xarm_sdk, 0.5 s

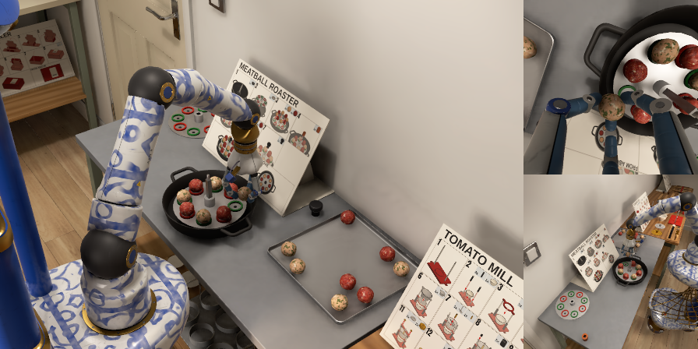R 512 177 95, -1 1 -100, -2 100 1, 32, tips 0 -23 146, 22 12 146, -21 12 146. Base. Camera -266 -990 1235, 46 65 -61, 81 -58 0
arm.set_servo_cartesian([512.2, 176.9, 94.7, 179.6, -0.7, -178.7])
arm.set_gripper_position(192)
arm.move_thumb(0.0, -22.9, 145.8)
arm.move_index(21.5, 12.3, 146.1)
arm.move_middle(-21.1, 12.5, 145.5)
base.move(0.0, 0.0, 0.0)

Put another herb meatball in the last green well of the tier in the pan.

arm.set_servo_cartesian([504.4, 216.8, 95.7, 179.6, -0.7, -178.2])
arm.set_gripper_position(105)
arm.move_thumb(0.0, -14.5, 142.1)
arm.move_index(9.8, 6.0, 141.0)
arm.move_middle(-10.6, 6.1, 140.9)
